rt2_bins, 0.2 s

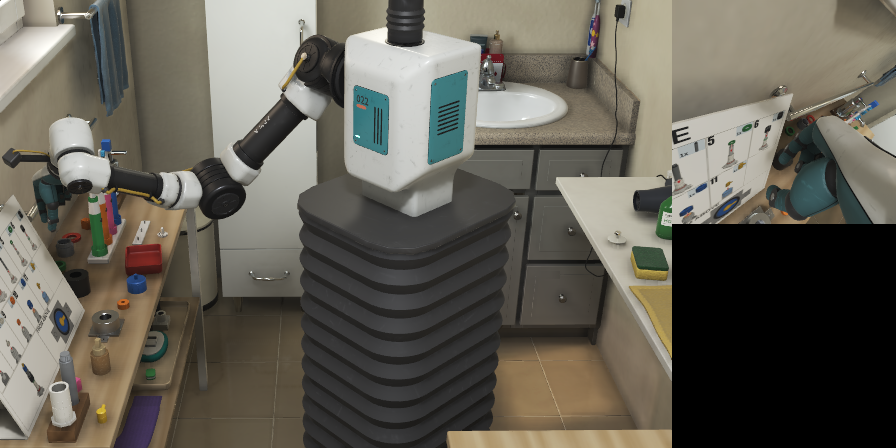R 464 -498 267, 10 -2 -99, -16 -99 1, 16, tips 15 25 125, 15 69 126, 6 43 75, -10 40 66, -21 39 60. Base. Camera 1116 1038 1040, -61 -66 -44, -74 68 0

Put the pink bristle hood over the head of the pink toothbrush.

0 127 128 128 128 128 128 213 128 128 128 128 128 128 128 128 128 128 128 128 128 128 128 123 141 146
